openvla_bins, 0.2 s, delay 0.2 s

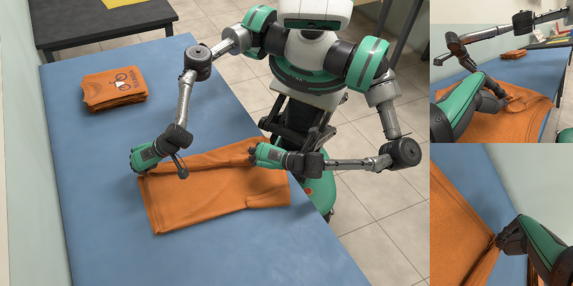R -225 87 1166, -17 33 93, -92 27 -27, 0, tips 14 42 124, 22 49 125, 3 48 125, -12 47 122, -28 49 109. L 140 35 1202, -26 13 96, 90 39 19, 0, tips 15 -37 125, 22 -52 126, 8 -53 127, -13 -47 122, -28 -49 109. Base. Camera 1753, 0 -68 -73

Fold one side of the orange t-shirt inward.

127 125 128 125 129 127 0 128 128 128 128 128 128 128 128 128 128 128 128 128 128 128 126 121 128 125 129 127 0 128 128 128 128 128 128 128 128 128 128 128 128 128 128 128 128 128 128
